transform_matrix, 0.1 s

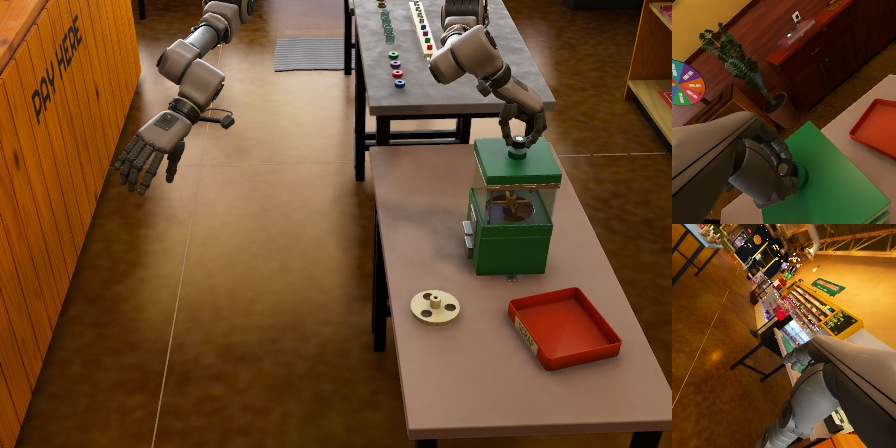R 685 -275 284, 31 -29 -90, 92 -15 37, 96, tips 15 -12 123, 26 105 124, 5 106 125, -16 106 122, -40 102 103. L 400 411 298, 0 0 -100, 19 -98 0, 21, tips 15 -28 124, 22 -64 125, 5 -65 125, -12 -42 56, -28 -39 51. Base. Camera 1967 384 1179, -79 -18 -58, -22 98 -1
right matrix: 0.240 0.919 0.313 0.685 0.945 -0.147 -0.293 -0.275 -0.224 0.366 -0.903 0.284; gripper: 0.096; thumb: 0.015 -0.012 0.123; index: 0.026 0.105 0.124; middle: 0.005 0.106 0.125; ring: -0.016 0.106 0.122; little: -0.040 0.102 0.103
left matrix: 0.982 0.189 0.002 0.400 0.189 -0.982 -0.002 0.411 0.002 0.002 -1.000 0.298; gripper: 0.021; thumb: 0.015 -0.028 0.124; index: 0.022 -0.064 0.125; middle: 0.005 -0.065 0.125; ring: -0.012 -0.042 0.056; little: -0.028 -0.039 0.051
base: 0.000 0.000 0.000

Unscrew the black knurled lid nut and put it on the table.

right matrix: 0.240 0.919 0.313 0.685 0.945 -0.147 -0.293 -0.275 -0.223 0.366 -0.903 0.284
left matrix: 0.982 0.189 0.003 0.398 0.189 -0.982 -0.002 0.411 0.002 0.003 -1.000 0.309; gripper: 0.006; thumb: 0.018 -0.057 0.113; index: 0.021 -0.048 0.120; middle: 0.005 -0.051 0.119; ring: -0.011 -0.041 0.057; little: -0.027 -0.039 0.051
